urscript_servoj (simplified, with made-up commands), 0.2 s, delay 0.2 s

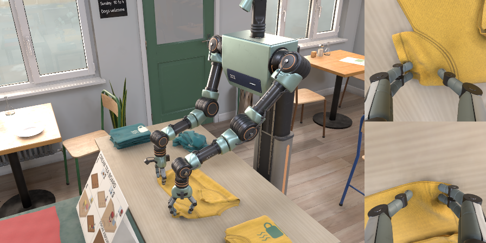R joints 17 -8 64 -8 -81 109, 498 -177 18, 0 -2 -100, -27 -96 1, 51, tips 0 -34 145, 12 34 146, -12 34 146. L joints 32 -13 39 -9 -71 -22, 548 94 18, 1 -4 -100, -85 53 -3, 50, tips 0 34 145, 12 -33 147, -12 -33 147. Torso joints 858. Base. Camera 1162 1114 1035, -48 -77 -43, -84 54 -4
right: servoj([0.2935, -0.1332, 1.1140, -0.1448, -1.4118, 1.9071])
right: rq_move(152)
right: set_thumb([0.000, -0.034, 0.145])
right: set_index([0.012, 0.034, 0.146])
right: set_middle([-0.012, 0.034, 0.146])
left: servoj([0.5568, -0.2308, 0.6807, -0.1645, -1.2421, -0.3824])
left: rq_move(155)
left: set_thumb([0.000, 0.034, 0.145])
left: set_index([0.012, -0.033, 0.147])
left: set_middle([-0.012, -0.033, 0.147])
set_torso([0.858])
set_base([0.000, 0.000, 0.0000])

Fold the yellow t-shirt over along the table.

right: servoj([0.2975, -0.1337, 1.1009, -0.1468, -1.4064, 1.9080])
right: rq_move(182)
right: set_thumb([0.000, -0.024, 0.143])
right: set_index([0.012, 0.026, 0.145])
right: set_middle([-0.012, 0.027, 0.145])
left: servoj([0.5580, -0.2285, 0.6742, -0.1620, -1.2383, -0.3831])
left: rq_move(183)
left: set_thumb([0.000, 0.025, 0.144])
left: set_index([0.012, -0.025, 0.145])
left: set_middle([-0.012, -0.025, 0.145])
set_base([0.000, 0.000, 0.0004])
